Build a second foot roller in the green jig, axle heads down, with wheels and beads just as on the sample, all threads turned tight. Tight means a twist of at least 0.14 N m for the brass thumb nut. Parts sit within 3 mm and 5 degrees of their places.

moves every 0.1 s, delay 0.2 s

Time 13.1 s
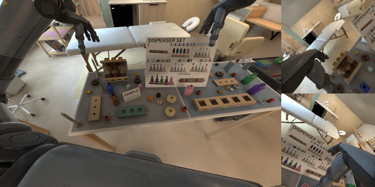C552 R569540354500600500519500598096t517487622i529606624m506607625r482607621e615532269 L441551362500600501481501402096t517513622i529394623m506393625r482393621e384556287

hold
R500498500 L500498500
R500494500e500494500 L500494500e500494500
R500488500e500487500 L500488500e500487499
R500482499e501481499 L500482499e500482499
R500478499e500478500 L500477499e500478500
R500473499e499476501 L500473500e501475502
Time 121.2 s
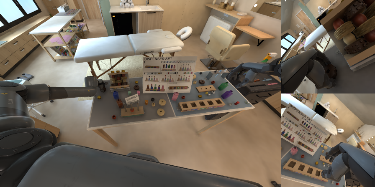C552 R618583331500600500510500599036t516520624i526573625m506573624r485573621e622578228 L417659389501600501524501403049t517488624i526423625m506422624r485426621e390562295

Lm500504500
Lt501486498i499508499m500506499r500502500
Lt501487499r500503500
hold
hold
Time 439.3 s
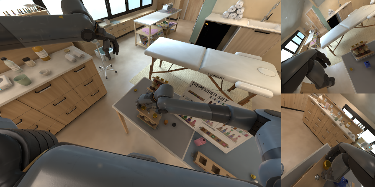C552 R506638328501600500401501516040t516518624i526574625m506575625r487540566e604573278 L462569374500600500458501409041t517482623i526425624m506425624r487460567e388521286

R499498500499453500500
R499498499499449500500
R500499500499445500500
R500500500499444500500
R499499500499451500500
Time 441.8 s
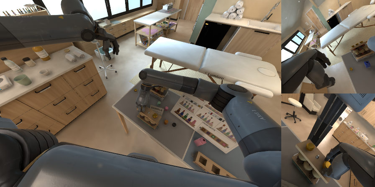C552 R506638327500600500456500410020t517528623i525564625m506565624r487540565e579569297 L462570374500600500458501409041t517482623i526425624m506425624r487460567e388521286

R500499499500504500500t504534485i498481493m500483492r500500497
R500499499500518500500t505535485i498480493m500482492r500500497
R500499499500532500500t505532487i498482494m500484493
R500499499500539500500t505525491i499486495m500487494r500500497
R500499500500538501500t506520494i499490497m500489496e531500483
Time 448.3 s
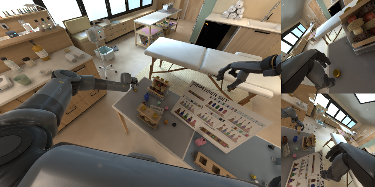C552 R606582330500600500484500599040t516519624i526575624m506575625r487540567e621522218 L487663397501600500470500405044t517484623i526423624m506423624r487460567e425569318

R522502501500516499500
R516502500500512500500
R510501500501508500500
R505500500
hold
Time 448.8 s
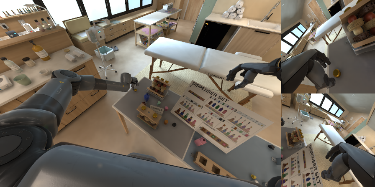C552 R617583330500600500510500600040t516519624i526575624m506575625r487540567e620521216 L487663397501600500470500405044t517484623i526423624m506423624r487460567e425569318

hold
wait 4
L503506499
L506513499
L506519499
L504521500
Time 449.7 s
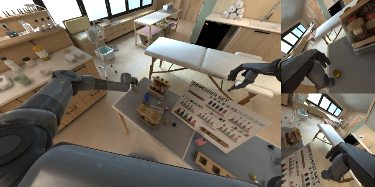C552 R617583330500600501510499600040t516519624i526575624m506575625r487540567e620521217 L488666397501600500470500405044t517484623i526423624m506423624r487460567e427571318

L503517499
L501510499
L500505500
L500501500
hold
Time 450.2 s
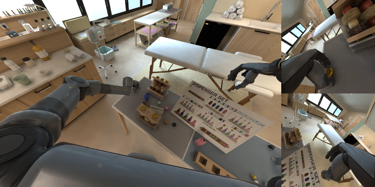C552 R617583330500600501510499600040t516519624i526575624m506575625r487540567e620521216 L489673397501600500470500405044t517484623i526423624m506423624r487460567e431577316

Lt500497500i500502500m500502500
Lt500491500i499508500m500508500
Lt500488500i499512500m500511500
Lt500489500i499511500m500511500
Lt500491500i500505500m500510500
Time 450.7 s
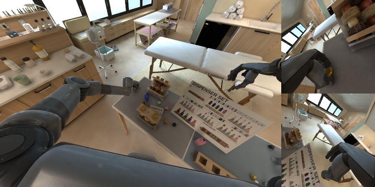C552 R617583330500600501510499600040t516519624i526575624m506575625r487540567e620521216 L489673397501600500470500405031t517477623i526430625m506429624r487460567e430577316

Lt500505500i500501500m500504500
Lt501499499i500502499m500500499
Lt501493498i500505499m500501498r500500498
Lt501489498m500501499r500500497
Lt500493499i500503500
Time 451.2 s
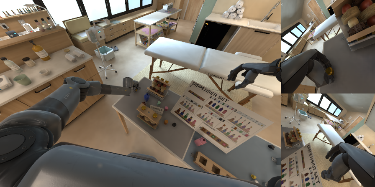C552 R617583330500600501510499600040t516519624i526575624m506575625r487540567e620521216 L489673397501600500470500405023t517474623i525435624m506435624r487460566e430577316

Lt501493499i500504499r500500497
Lm500503499r500500497
Lt501492498i499507498m500505499
L500499500t501491498r500500497
L500493500
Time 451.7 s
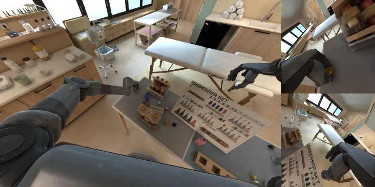C552 R617583330500600501510499600040t516519624i526575624m506575625r487540567e620521216 L489673397501600500470500405022t517473623i525435625m506435624r487460562e430577316

L500484499
L501474495t501490498r500499498e487480504
L503468489500499500500t501489498r500499498e483476503
L507467478t501488497i499507498m500505498e478478499
L510470467500498500500t501487497r500499499e478483497
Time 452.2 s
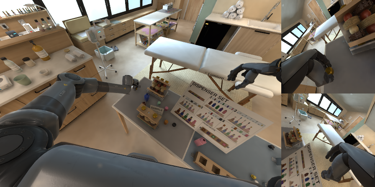C552 R617583330500600501510499600040t516519624i526575624m506575625r487540567e620521216 L490663395501600500471501404021t516473623i525435625m506435624r487459558e425570317

L511472462500497500500r500499499e480484496
L512473461
L513473460499498500500r500499499
L512473461499497500500
L511475463
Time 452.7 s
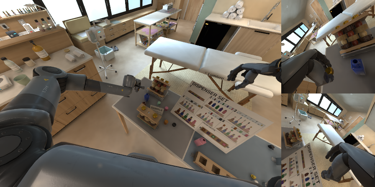C552 R617583330500600501510499600040t516519624i526575624m506575625r487540567e620521217 L496647375501600501475501403021t516473623i525435625m506435624r487458557e414562315

L510477467499498500500e495489499
L508483476e499491501
L505490485
L502496493
hold
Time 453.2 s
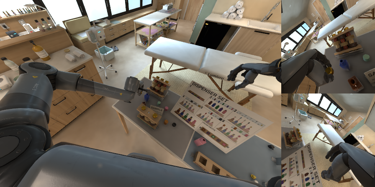C552 R617583330500600501510499600040t516519624i526575624m506575625r487540567e620521217 L500637359501600501478501402021t516473623i525435625m506435624r486457556e410558314

L500500500
hold
R500499500
R500495500e501496501 L500495499e501495501
R500487500e501488500 L500487500e501487501
R499479499e500481500 L500479500e501480500
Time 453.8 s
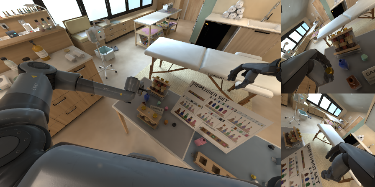C552 R617583330500600500510500600040t516519624i526575624m506575625r487540567e620522216 L500637359501600500478500403021t516473623i525435625m506435624r486457556e411557314

R499475499e500478500 L500475499e500477500
R500474499e500477500 L499473499e500476500
R500476499e500478500 L499475500e500477500
R500478500e500478500 L500478500e501479500
R500483500e500479501 L500484500e502481501
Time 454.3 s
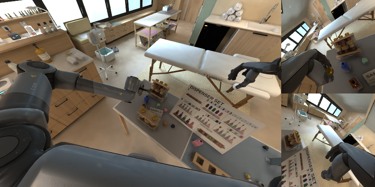C552 R617581330500600501510499600040t516519624i526575624m506575625r487540567e621520216 L500635359501600500478500403021t516473623i525435625m506435624r486457556e410556314

R500491500e500486502 L500491500e502488501
hold
hold
hold
hold
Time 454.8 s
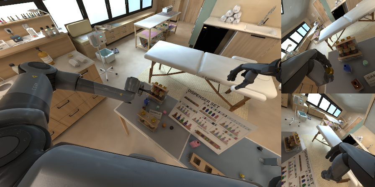C552 R617583330500600500510499600040t516519624i526575624m506575625r487540567e621522216 L500637359501600500478500402021t516473623i525435625m506435624r486457556e411558314

L502500493500499500500t503487497
L505501484500498500500
L509503470501498500500
L512505459501497500500
L514506451500497500500e512514503
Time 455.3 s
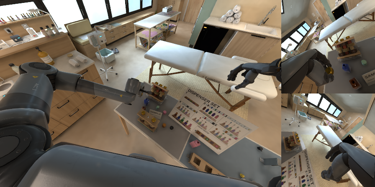C552 R617583330500600501510499600040t516519624i526575624m506575625r487540567e621522216 L502637354501600501480501402021t517473624i525435625m506436624r486457556e411560314

L515506449500497500500e515515504
L516506450500497500500e518521503
L515508453499497500500e519523502
L509514468499498501500e517519501
L504518484500499501500t501488496e511515499
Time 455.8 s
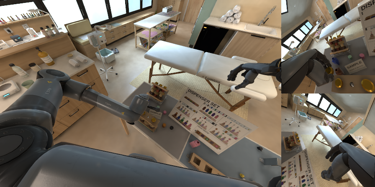C552 R617583330500600501510499600040t516519624i526575624m506575625r487540567e620522216 L510641328502600501485501401021t517473624i525435625m506436624r486457556e419570315

L501513494e505508499
hold
hold
R500500500 L500500500
hold
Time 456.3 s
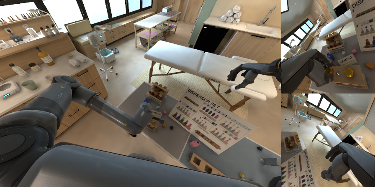C552 R617583330500600501510499600040t516519624i526575624m506575625r487540567e621522216 L511647321501600501487501401021t517473623i525435625m506436624r486457556e422574315

hold
hold
hold
L502502499
L505505499
L507508498
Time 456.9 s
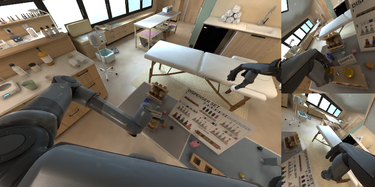C552 R617583330500600501510499600040t516519624i526575624m506575625r487540567e621522216 L512648321501600501487501401021t517473623i525435625m506436624r486457556e423575315

L508510497t500488497
L505508498501499500500
L502505499
L500503500500500500500
hold
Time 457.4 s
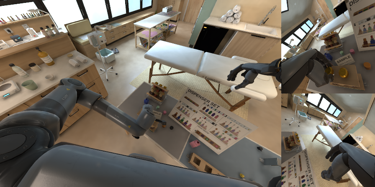C552 R617583330500600501510499600040t516519624i526575624m506575625r487540567e620522216 L514652320500600502488502401021t516473623i525435625m506436624r486457556e426578315

hold
hold
L500499500
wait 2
L500501500
L500503501500499500500
L500504500
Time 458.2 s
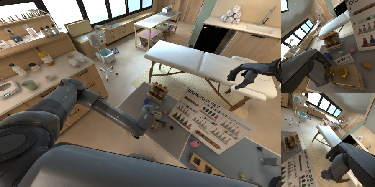C552 R617583330500600501510499600040t516519624i526575624m506575625r487540567e621522216 L515652320500600501488501401021t516473623i525435625m506435624r486457556e426578315

L500504500
L500504499
L500504499
hold
L499501500
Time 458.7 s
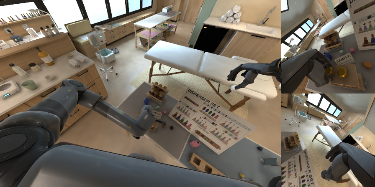C552 R617583330500600501510499600040t516519624i526575624m506575625r487540567e620522216 L515655320500600501489501401021t516472623i525435625m506435624r486457556e427580314

hold
L500500500
Lt502488497i499508498
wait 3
L500501500
L500502500
hold
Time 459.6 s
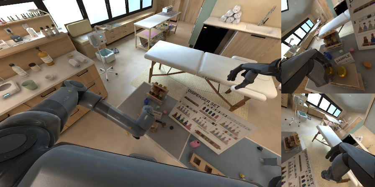C552 R617583330500600501510499600040t516519624i526575624m506575625r487540567e621522217 L515655321501600501489501401021t516473623i525435625m506435624r486457556e427580314

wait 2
Lt501494499i500504499m500503499
Lt500499500i500501500m500501500
Lt500501500i500499500m500499500
Lt500501500i500498500m500498500
Lt500502500i500497500m500497500
L500501499t500503500i500497500m500497500
Lt500504500i500497500m500497500
Lt501502500i500497500m500497500r500501503
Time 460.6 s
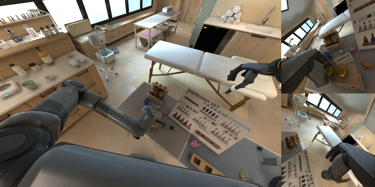C552 R617583330500600501510499600040t516519624i526575624m506575625r487540567e621522216 L515655320500600501489501401026t516475623i525433625m506433624r486457556e427580314

Li500497500m500497500r500502506
Lr500503507
L500499501r500501506
L500498501r500500504
L500497501r500500503
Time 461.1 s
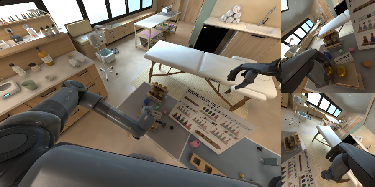C552 R617583330500600501510499600040t516519624i526575624m506575625r487540567e621522217 L515655320500600501489501401033t517478623i526428625m506429624r487460563e427580314

L500497501r500500502
Le500496502
hold
L500500500
hold
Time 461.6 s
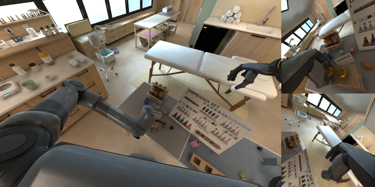C552 R617583330500600501510499600040t516519624i526575624m506575625r487540567e621522217 L515654321501600501489501401033t517478623i526428625m506429624r487460566e427579315

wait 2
L500500500500501499500t500496500i499506500m500505500
Lt500490500i499511500m500510500
L499500500500501500500t500497500i500502500m500501500
Lt501495499i500501499m500500499r500500498
L500500500500502500500t501490497i500501498m500502498r500500497
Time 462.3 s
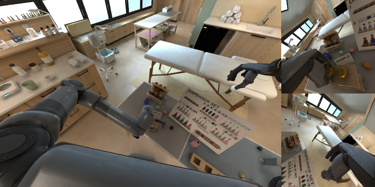C552 R617583330500600501510499600040t516519624i526575624m506575625r487540567e621522217 L515654321501600501488501401023t517474624i525435625m506434625r487460567e426579315

L500500500500505500500
L500500501500522500500t501489498i500506499m500506499r500500497
L500499501500541500500r500500497e477467505
L499499499499551500500t500491498
L498500499499552500500t500490497m500505498r500500497e482461503
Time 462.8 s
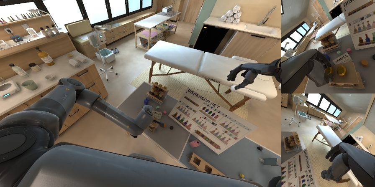C552 R617583330500600501510499600040t516519624i526575624m506575625r487540567e620522217 L515654321501600501455501410022t517472623i525434624m506434624r487460562e421572316

L499500500500552500500
L500500500500548500500t500492498i500504499m500504499
L500499500499531500500t500497500i500501500m500501500r500500501
L500499500499512500500t500501500i500499500m500499500
L500500500499503499500t500501500i500498500m500498500
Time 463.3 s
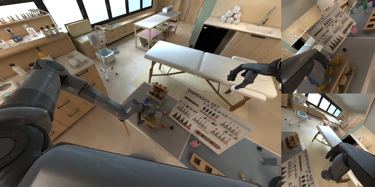C552 R617583330500600501510499600040t516519624i526575624m506575625r487540567e621522217 L515655321500600501404501471022t517472623i525434624m506434624r487460559e419554319

L499500500499502499500t500502500i500498500m500497500r500500501
L499500500500502500500t500502500i500497500m500497500
L500500500t500502500i500497500m500497500
Lt500502500r500500501
Li500498500r500500503
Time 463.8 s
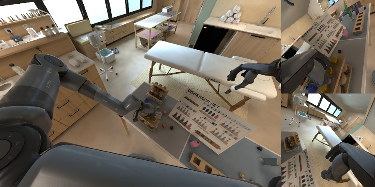C552 R617583330500600501510499600040t516519624i526575624m506575625r487540567e621522217 L515655321501600501402501478028t517475623i526431625m506430624r487460561e419554319

Lt500502500r500500504
Lr500500504
hold
hold
Lr500500501
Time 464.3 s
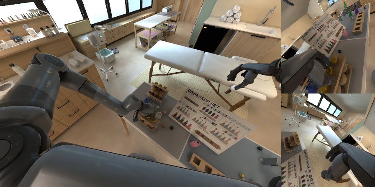C552 R617583330500600501510499600040t516519624i526575624m506575625r487540567e621522217 L515655321500600500402501478032t517478623i526429625m506429624r487460566e419554319

hold
Lt500503500i500497500m500496500
L500500500500495500500t500506500i501494500m500493500
L500500500500488500500m500494500e497507498
L500500499500473500500
L501500500500458500500t500496500i500503500m500503500e494532492
L500500500501451500500i500505500m500505500e503538493
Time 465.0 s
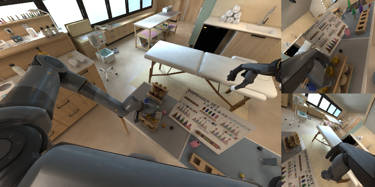C552 R617583330500600501510499600040t516519624i526575624m506575625r487540567e621522216 L515654321500600500406500465043t517483623i526423625m506423624r487460567e417558317

L501500500501449500500e514538496
L501500500501450500500i500501500m500501500
L501500500501453500500t500494499i500502499m500502499r500500498e526536496
L500500500501470500500t500501500i500501500m500501500r500501500
Lt500496500i500503500m500503500r500500499
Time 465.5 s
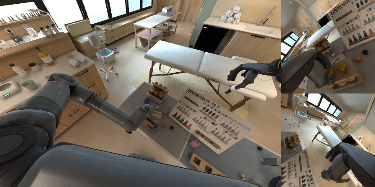C552 R617583330500600501510499600040t516519624i526575624m506575625r487540567e621522217 L515655321501600500479501402034t517478623i526428624m506427624r487460566e424578314

Lt500502501i500500501m500500501r500500501
Lt500497500m500501500
Lt500502500m500499500
hold
hold
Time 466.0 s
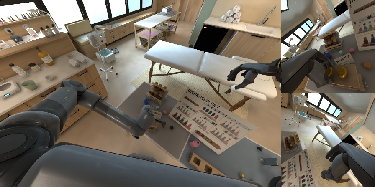C552 R617583330500600501510499600040t516519624i526575624m506575625r487540567e621522216 L515654321501600501488501401031t517476623i526429625m506429624r487460567e426580314

hold
hold
Lt500498500i500504500m500502500
L501500499500501500500t500492500i499506500m500508500
Lt500490500i499506499m500511500
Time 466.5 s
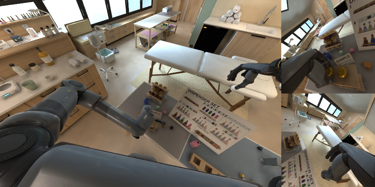C552 R617583330500600501510499600040t516519624i526575624m506575625r487540567e621522216 L515654321501600501488501401031t517477623i526430625m506429624r487460567e426580314

L500500500500501500500t500496500i499506500m500505500
L500500501500502500500t500499499i500502499m500500499
L500500500500505500500t501494498i500503499m500502498r500500499
L500500500500522500500t501488497i500504499m500504498r500500497
L500500500500541500500t501491498i500503499m500504499e478467505
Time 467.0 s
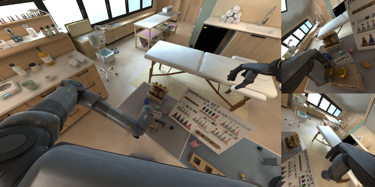C552 R617583330500600501510499600040t516519624i526575624m506575625r487540567e620522217 L515654321501600501479501402022t517473623i525435624m506434624r487460566e425579314

L499499500500550500500i500504499r500500497
L498499499499552500500t500491498m500505499r500500497
L499500499499552500500t500490498i500505499m500505498r500500497e493461506
L500499500499548500500t500492498i500504499m500504498
L500499501499531500500t500497500i500501500m500501500r500500501
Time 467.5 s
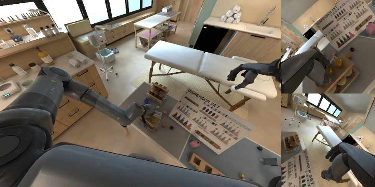C552 R617583330500600501510499600040t516519624i526575624m506575625r487540567e621522217 L515655320500600501413501451021t518472623i525436624m506434624r487460562e417560317

L500499501499512500500t500501500i500499500m500499500r500500502
L500499500500503500500t500501500i500499500m500499500
Lt500501500i500498500m500498500
L499500499500501499500t500502500i500497500m500497500
Li500498500m500498500
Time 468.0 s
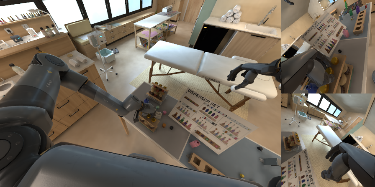C552 R617583330500600501510499600040t516519624i526575624m506575625r487540567e620522217 L515654321500600501403500477025t518475624i525434624m506433624r487460563e419554319

L500500501500496500500t500507500i501492500m500493500r500500501
L501500500500489500500t499508500i501491500m500492500r500500503
L501500499500473500500i501492500m500493500e493520494
L500500500500458500500t499498500i500502500m500502500
L500499500500451500500r500500501e503537493
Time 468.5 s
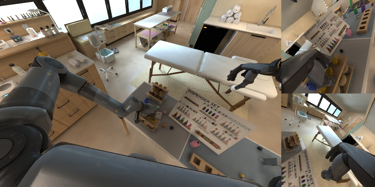C552 R617583330500600501510499600040t516519624i526575624m506575625r487540567e620522216 L515655320501600500413501450042t517483624i526424625m506423625r487460565e417558317

L500500500501449500500r500500501e515538496
L501500501501449500500
L502500501501453500500e527536496
L501500500501471501500
L500500499501490501500
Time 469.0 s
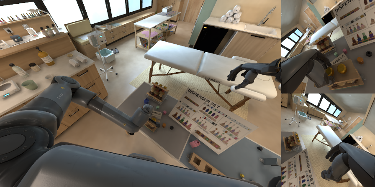C552 R617583330500600501510499600040t516519624i526575624m506575625r487540567e621522217 L515654321502600500479501402033t517478624i526429625m506428624r487460566e424578314

hold
L499500500500500500500
hold
hold
hold
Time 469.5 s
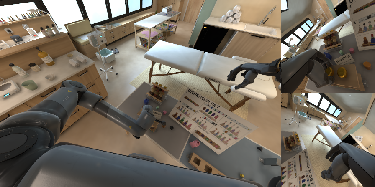C552 R617583330500600501510499600040t516519624i526575624m506575625r487540567e621522217 L515655321501600501488501401033t517478624i526429625m506428624r487460566e427580314

hold
hold
Lt500495500i500505500m500505500
L499499499500501500500t500490500i499510500m500511500
Lt500497500i500501500m500502500
L500500500500501500500t501493498i500502499m500502499r500500498
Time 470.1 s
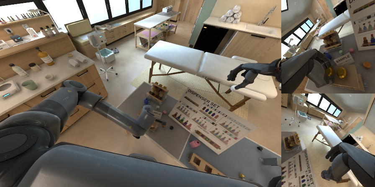C552 R617583330500600501510499600040t516519624i526575624m506575625r487540567e621522217 L515654321501600501488501401025t517474624i525433625m506433625r487460566e426580314

L500500500500502500500t501489496i500503498m500503497r500500497
L500500501500505500500t501489497m500505498
L500500501500522500500t501489497i500506499m500506498r500500497
L500500500500541500500r500500497e477467505
L499500499500550500500t500490498
